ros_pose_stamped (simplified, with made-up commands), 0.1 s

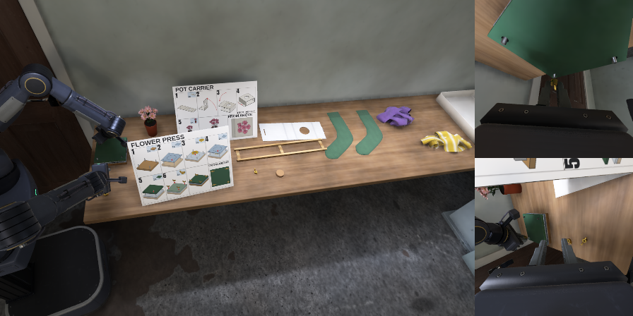R 463 14 143, 14 65 -75, -16 -73 -66, 30. L 449 292 80, -41 53 -74, -79 -62 0, 12. Base. Camera 615 -766 1172, 30 53 -79, 92 -38 9
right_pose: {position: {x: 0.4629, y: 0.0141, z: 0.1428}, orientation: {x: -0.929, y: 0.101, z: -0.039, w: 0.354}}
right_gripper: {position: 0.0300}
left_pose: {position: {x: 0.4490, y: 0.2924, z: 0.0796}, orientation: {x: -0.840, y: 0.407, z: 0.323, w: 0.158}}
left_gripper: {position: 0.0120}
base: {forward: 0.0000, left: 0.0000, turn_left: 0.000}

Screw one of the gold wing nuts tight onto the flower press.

right_pose: {position: {x: 0.4629, y: 0.0142, z: 0.1428}, orientation: {x: -0.929, y: 0.101, z: -0.039, w: 0.353}}
left_pose: {position: {x: 0.4463, y: 0.2956, z: 0.0780}, orientation: {x: -0.840, y: 0.408, z: 0.323, w: 0.157}}
left_gripper: {position: 0.0004}
base: {forward: 0.0001, left: -0.0001, turn_left: 0.000}
